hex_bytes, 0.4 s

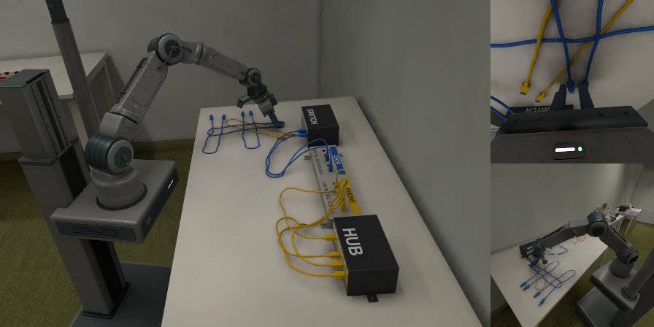R 61 792 1529, 41 91 5, -9 -1 100, 23. Base. Camera 816, -4 54 84, 100 8 0

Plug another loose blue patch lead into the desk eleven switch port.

7ED7FE7C6800800800CA18028007FD
